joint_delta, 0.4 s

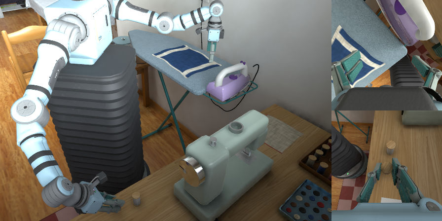R joints -14 64 48 -59 68 -109, 265 -530 66, 41 46 -79, 75 -67 0, 26. L joints 69 0 46 0 -115 0, 552 212 262, 0 0 -100, 0 -100 0, 120. Torso joints 384. Camera 509 -993 819, -12 79 -60, 99 15 0

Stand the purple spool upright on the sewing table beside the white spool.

R506497497495503501494
